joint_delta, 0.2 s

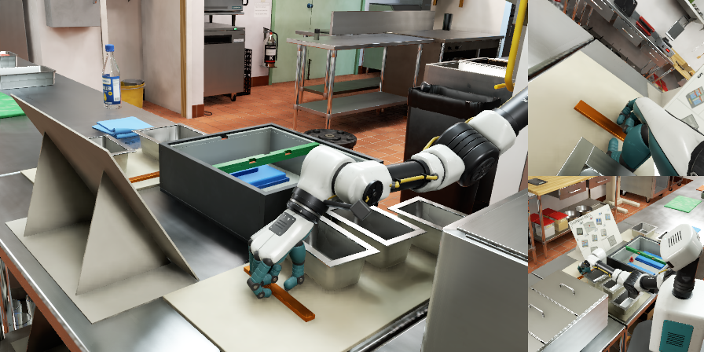R joints 41 32 51 20 -58 6, 582 -564 904, 0 0 -100, 90 -43 0, 15, tips 17 25 106, 17 68 107, 6 43 75, -10 40 66, -21 39 60. Torso joints 398. Base. Camera 1256 -230 1395, -82 -45 -35, -49 87 4

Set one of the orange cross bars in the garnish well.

R500500500500500500494t500504500i500496500m500500500r500500500l501500500 B500500500
